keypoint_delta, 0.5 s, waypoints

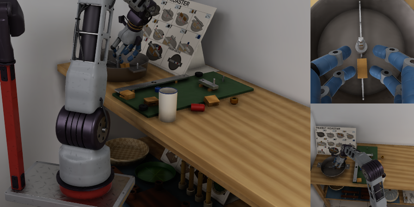R -114 578 1865, -30 87 38, 76 -2 64, 32, tips 18 -24 146, 18 24 147, -18 19 146, -18 -19 146. Camera 656, 1 38 92, 100 -2 0

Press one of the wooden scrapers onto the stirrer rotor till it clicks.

R497500503501504492508503498t500499500i500501500m500506500r500494500
